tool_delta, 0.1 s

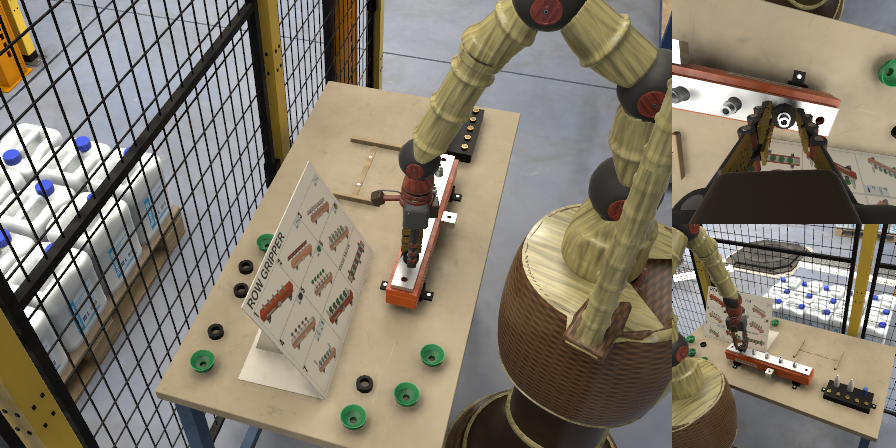R 142 1202 1060, 0 100 0, -6 0 -100, 32. Base. Camera 2136, -2 72 69, 100 2 0

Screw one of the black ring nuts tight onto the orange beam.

R500500502500499501511 B500500500
